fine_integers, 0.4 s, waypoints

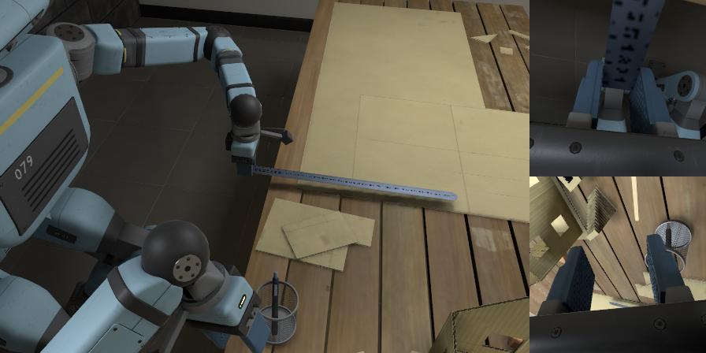R 624 -325 245, 42 -3 -91, -89 20 -42, 50. L 502 224 46, -1 0 -100, 2 -100 0, 27. Camera 711 -611 823, -14 71 -69, 98 19 0
62407,-32488,24474,-17654,21642,-4167,4970,50232,22431,4567,-31378,-278,107,2722

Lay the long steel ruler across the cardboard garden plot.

62386,-32489,24496,-17653,21644,-4171,4970,50383,24731,4659,-31082,4108,-60,87
